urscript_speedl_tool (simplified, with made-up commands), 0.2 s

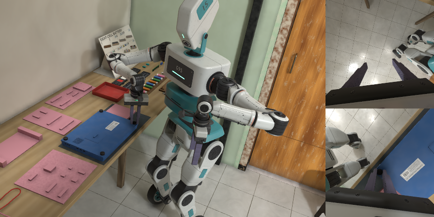R -37 1047 1583, 1 100 1, -99 1 -14, 21. L 243 919 1174, -1 100 1, -1 -1 100, 94. Base. Camera 1094, 6 51 86, 99 -12 0

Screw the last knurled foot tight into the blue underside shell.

right: speedl(in_tool([0.000, 0.000, 0.000, 0.00, 0.00, 0.09]), a=5)
right: rq_move(255)
left: speedl(in_tool([0.000, 0.000, 0.000, 0.00, 0.00, 0.00]), a=5)
left: rq_move(67)
set_base([0.000, 0.000, 0.00])
